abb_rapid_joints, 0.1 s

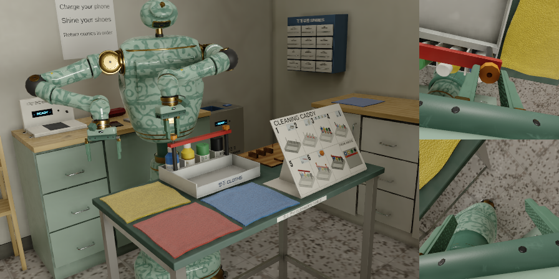R joints 13 81 -45 140 72 -87 103, 273 -333 114, 16 -4 -99, -29 -96 0, 110. L joints 95 -3 -102 80 121 -94 126, 422 -79 208, 1 1 -100, 26 -97 0, 30. Torso joints 414. Base. Camera 1879 -486 610, -90 35 -27, 37 93 -5
T_ROB_R: MoveAbsJ [12.6,80.6,-44.6,139.9,71.6,-87.1,103.5], vmax, fine, tool0;
T_ROB_R: g_MoveTo 110.0;
T_ROB_L: MoveAbsJ [95.1,-3.3,-102.3,79.8,121.0,-93.7,125.7], vmax, fine, tool0;
T_ROB_L: g_MoveTo 30.4;
Set_torso [413.6];
Set_base [0.0,0.0,0.0];

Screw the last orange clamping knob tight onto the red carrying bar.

T_ROB_L: MoveAbsJ [94.7,-3.4,-102.4,79.5,120.6,-93.5,125.4], vmax, fine, tool0;
T_ROB_L: g_MoveTo 20.4;
Set_base [0.0,0.1,0.0];
